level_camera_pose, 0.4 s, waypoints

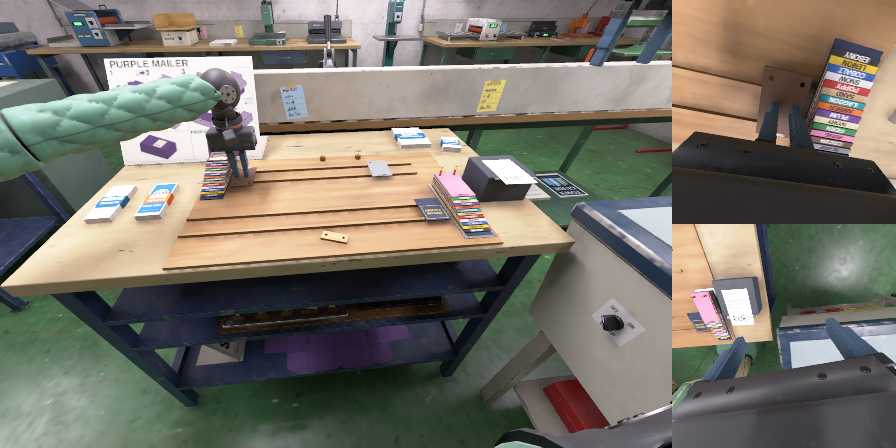R 566 90 608, 0 100 0, 97 0 24, 110. L -263 368 649, 0 100 0, -99 0 -10, 16. Camera 399, 0 65 76, 100 0 0
R641523402500600500597500524110 L434592412500600500401500490016

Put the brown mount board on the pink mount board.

L438593412500600500401500490016
